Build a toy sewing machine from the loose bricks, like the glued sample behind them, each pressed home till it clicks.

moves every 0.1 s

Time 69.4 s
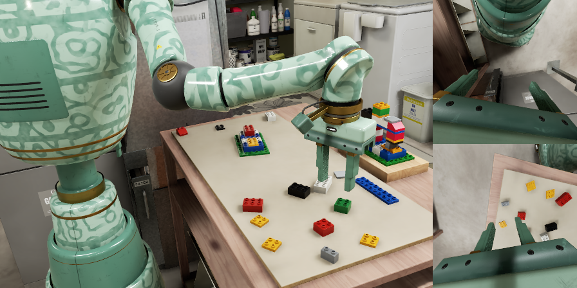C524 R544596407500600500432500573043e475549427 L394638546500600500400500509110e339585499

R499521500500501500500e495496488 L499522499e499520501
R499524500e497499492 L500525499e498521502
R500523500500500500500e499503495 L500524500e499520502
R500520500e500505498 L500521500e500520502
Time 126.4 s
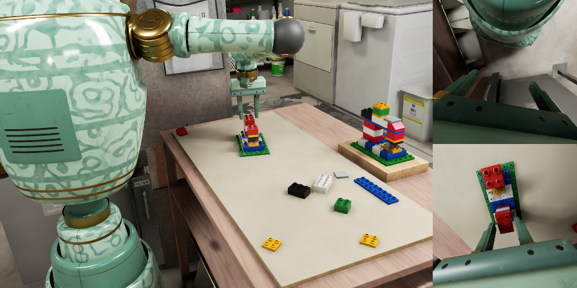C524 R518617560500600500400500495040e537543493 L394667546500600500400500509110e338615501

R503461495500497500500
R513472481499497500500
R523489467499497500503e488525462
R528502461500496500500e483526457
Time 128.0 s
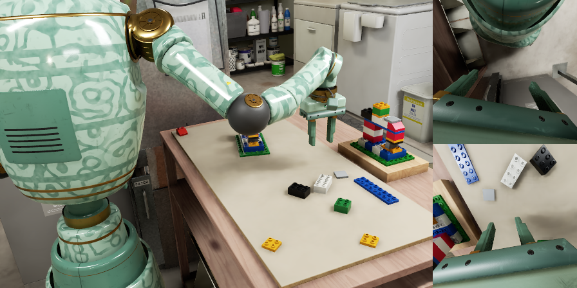C524 R564620499500600501403500475043e509576453 L394667546500600500400500509110e338614501

R529511459499497499500e498511507
R530511458499497499500
R530511458500497499500
R530511459500497499500
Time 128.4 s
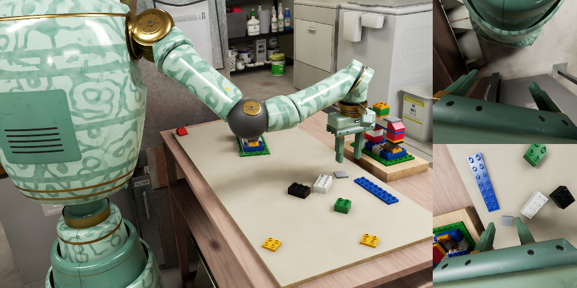C524 R578625481500600501404500471043e510579457 L394667546500600500400500509110e338615501

R529511460499496499500
R524512468499496499500
R517512477499497499500
R509507487
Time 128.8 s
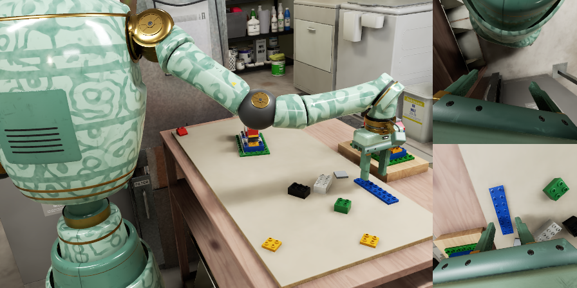C524 R588630468499600501406500466043e516575462 L394667546500600500400500509110e338615501

hold
hold
hold
R500514499
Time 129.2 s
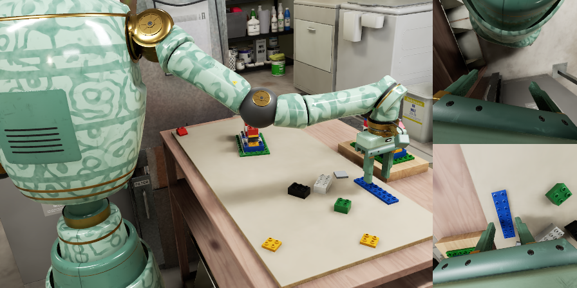C524 R589630466500600501406500466043e516575462 L394667546500600500400500509110e338615501

R500526499499501500500
R500520500
R500508500
R499502500
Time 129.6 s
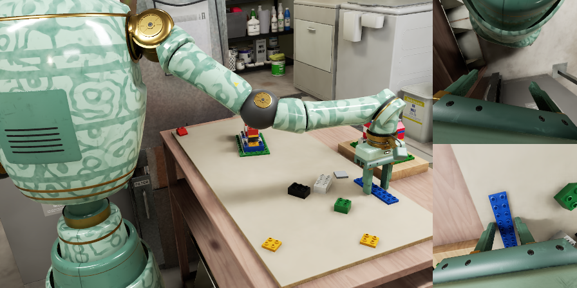C524 R589639466500600500406500466043e517577464 L394667546500600500400500509110e338615501

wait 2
R500500500500500500480
hold
R500499500
hold
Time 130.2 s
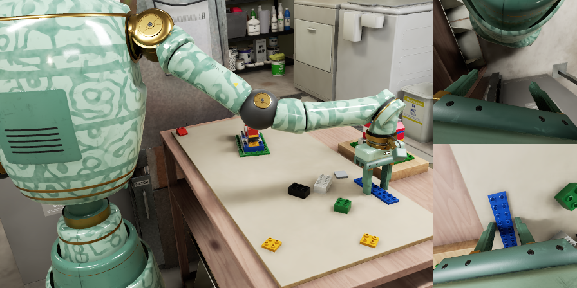C524 R589639466500600500406500466043e517577464 L394667546500600500400500509110e338615501

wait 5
R500500500500500500490
hold
hold
R496493504
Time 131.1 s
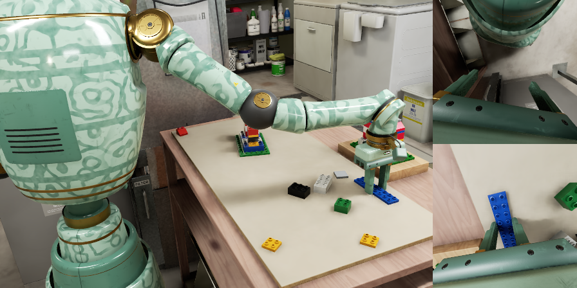C524 R589639466500600500406500466031e517577464 L394667546500600500400500509110e338615501

R491486510500501500500
R482483520500503500500
R475484531500504500500
R470486536500504501500
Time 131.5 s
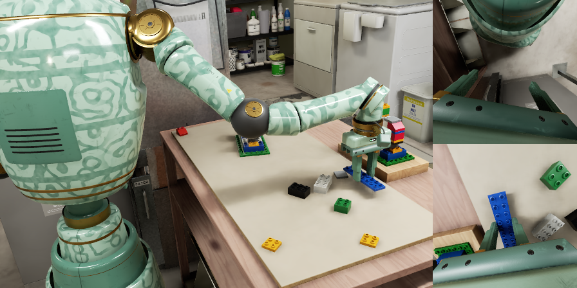C524 R581632475501600499405501470031e510581459 L394667546500600500400500509110e338615501

R468487539501504501500
R467487540501504501500e489504493
R467487540501504502500e494500494
R467487540501504502500e499495494
